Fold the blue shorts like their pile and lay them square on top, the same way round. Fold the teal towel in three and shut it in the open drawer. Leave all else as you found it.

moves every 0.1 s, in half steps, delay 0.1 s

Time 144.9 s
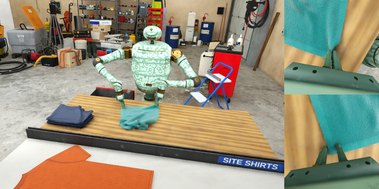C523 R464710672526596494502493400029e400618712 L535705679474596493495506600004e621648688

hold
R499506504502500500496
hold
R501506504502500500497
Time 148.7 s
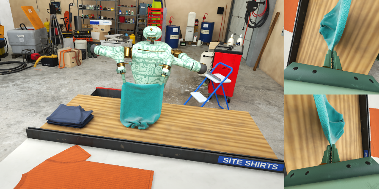C523 R467640652523588459495459409004e397588718 L540641647472588462506541591004e625612674

R506418462484504501500 L506416450484504503500
R506418462484504501500 L504418453484504503500
R503418461484506503500 L504418455484504501500
R503418461484506503500 L504418455484504501500e486478492
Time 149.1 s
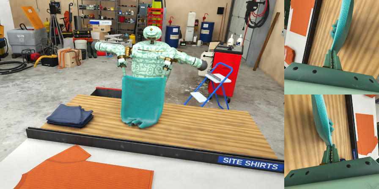C523 R468625645522584450493450414004e400581717 L541626638470584455507550587004e624604673

R503416461484504501500 L504416453484504501500
R504416463484502501500 L502416455484504503500
R501416461484502501500 L501416457484502503500
R501414461486502500500 L501416459484502503500
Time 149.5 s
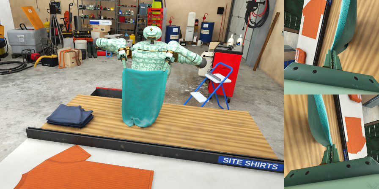C523 R469606636519577440491440420004e404574714 L541606627467578446510559580004e621599671

R500414464486502502500e525468492 L501414459486502502500
R500414464486502502500e527464493 L501414459486500502500
R499414462486502502500 L499412460486500502500
R499414462486502502500 L499414460486500500500
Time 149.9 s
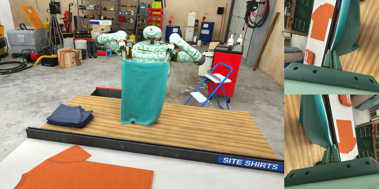C523 R469588628517572433491433426004e409568712 L541589618465572440510567574004e616592669

R499416462486502500500 L499416460486500502500
R500422464488502500500 L500420464486500502500
R499428468488502502500 L499428470488500502500
R498440476490500502500 L498442476490500502500
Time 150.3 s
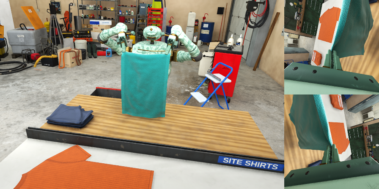C523 R469572620516567427491428432004e416563709 L541573610465567435509572569004e609584668

R497456482492500501500 L499456484492500501500
R498476490 L501474492494500501500
hold
hold
